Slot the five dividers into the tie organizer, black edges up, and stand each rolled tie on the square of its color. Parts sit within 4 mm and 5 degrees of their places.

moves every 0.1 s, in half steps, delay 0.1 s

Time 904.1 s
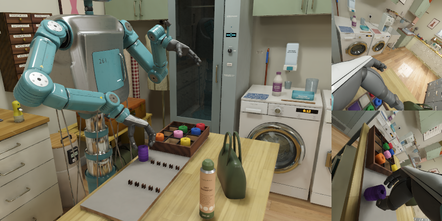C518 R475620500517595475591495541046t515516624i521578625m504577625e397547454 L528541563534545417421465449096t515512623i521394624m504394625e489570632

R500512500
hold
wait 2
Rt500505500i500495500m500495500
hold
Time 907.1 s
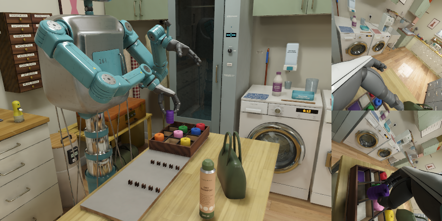C518 R505602556513595471596495527032t515523624i521571625m504570625e443557497 L528541563534545417421465449096t515512623i521394624m504394625e489570632

R531514558502502499500e517498565
R520512537
R510510520
hold
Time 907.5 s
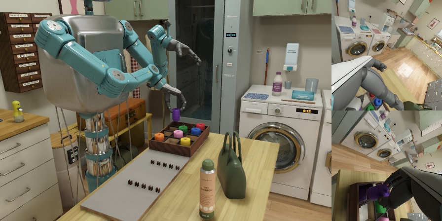C518 R512605570512595471597495524032t515523624i521571625m504570625e448557512 L528541563534545417421465449096t515512623i521394624m504394625e489570632

hold
hold
R500514500
R500532500
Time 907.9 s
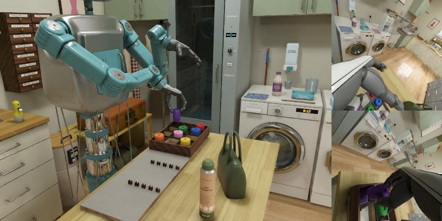C518 R512606570513595472597494525032t515523624i521571625m504570625e448557513 L528541563534545417421465449096t515512623i521394624m504394625e489570632

R500548500
R500556500
R500550500
R500540500
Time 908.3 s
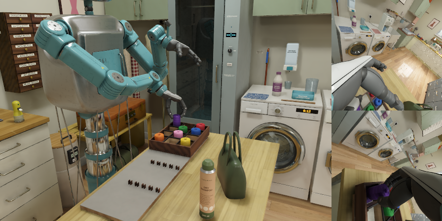C518 R512615570513595472597495524032t515523624i521571625m504570625e446560515 L528541563534545417421465449096t515512623i521394624m504394625e489570632

R500526500
R500514500t500514497
R500506500
hold
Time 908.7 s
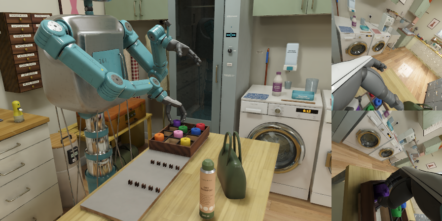C518 R512621570513595472597494525032t515523624i521571625m504570625e444562517 L528541563534545417421465449096t515512623i521394624m504394625e489570632

hold
Rt500507499i500495499m500498499
Rt501500500i500500501m500499500
Rt500499500i500501500m500501500
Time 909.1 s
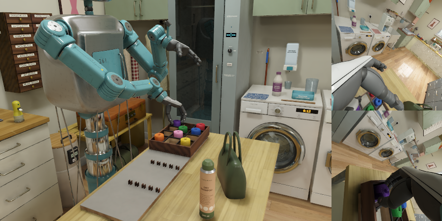C518 R512621570513595472597494525033t514523624i521571625m504570625e444562517 L528541563534545417421465449096t515512623i521394624m504394625e489570632

Rt500499500i500502500m500502500
Rt500499500i500502500m500503500
Rt500498500i500503500m500503500
Rt500492500i500509500m500508500
Rt501487500i500511500m500511500
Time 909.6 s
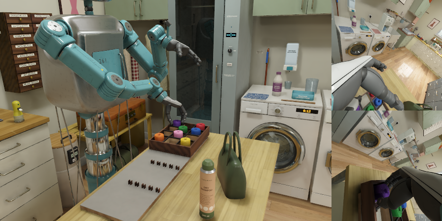C518 R512621570513595472597494525039t515520624i521574626m504573625e444562517 L528541563534545417421465449096t515512623i521394624m504394625e489570632

Rt501491500i500508500
hold
Rt500493500i500505499
Rt500493500
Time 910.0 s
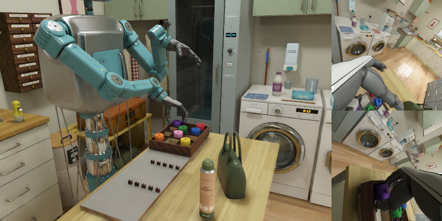C518 R512621571513595472597494525054t515514624i521581626m504584625e444562517 L528541563534545417421465449096t515512623i521394624m504394625e489570632

Rt500492500i500505499
Rt500492500i501504500
Rt500492500i500500501
Rt500491500i500498501
R497498499
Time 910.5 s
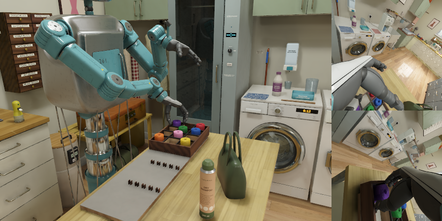C518 R513621571513595472597494525058t515512624i521586625m504584625e444562517 L528541563534545417421465449096t515512623i521394624m504394625e489570632

R497488499t500491500i500498500
R499470498500502500500
R500448500t500498500
R499428498500506500500t500504500
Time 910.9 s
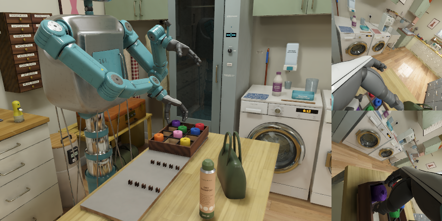C518 R512617570512595472597494524065t515504624i521583626m504584625e445561515 L528541563534545417421465449096t515512623i521394624m504394625e489570632

R496408491498512501500t500506500
R492400479498518501500
R486402467498520501500e530454471
R478412451498520501500e537438453
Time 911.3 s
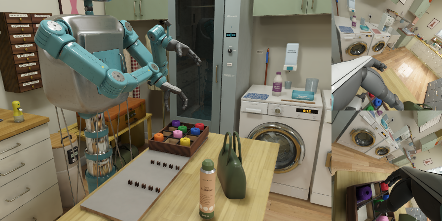C518 R511600568510595470599494516060t515509624i521583626m504584625e447558513 L528541563534544417421465449096t515512623i521394624m504394625e489570632

R472426434498520501500e527440437
R464450419498520501500e510456430
R460472410498522501500e489480428
R462496414498520501500e477500436
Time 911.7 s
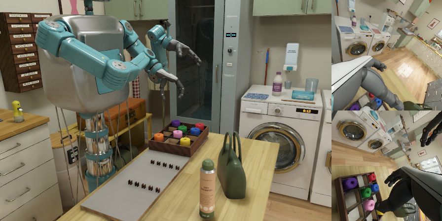C518 R505584555506595469600494502059t515509624i521583626m504584625e452546501 L528541563534545417421465449096t515512623i521394624m504394625e489570632

R468514427498516501500
R478522446498510501500
R486518467498506501500
R492512484
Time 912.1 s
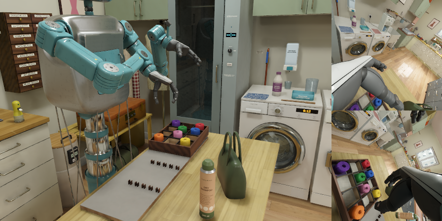C518 R498586539502595468599494490059t515509624i521583626m504584625e446548488 L528541563534545417421465449096t515512623i521394624m504394625e489570632

R497506495
hold
hold
R500500500
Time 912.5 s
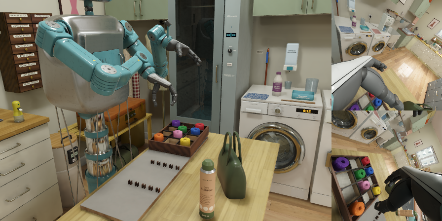C518 R497587537502594467599495490059t515509624i521583626m504584625e446548487 L528541563534545417421465449096t515512623i521394624m504394625e489570632

hold
hold
hold
hold
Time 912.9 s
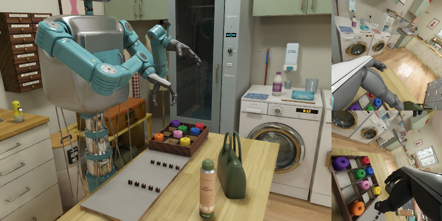C518 R497587537502594467599495490059t515509624i521583626m504584625e446548487 L528541563534545417421465449096t515512623i521394624m504394625e489570632

hold
hold
hold
hold
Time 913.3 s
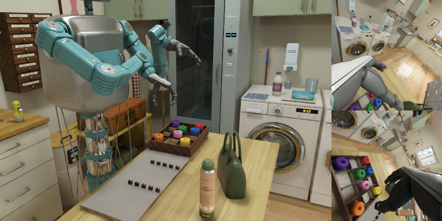C518 R497587537502594467599495490059t515509624i521583626m504584625e446548487 L528541563534545417421465449096t515512623i521394624m504394625e489570632

done
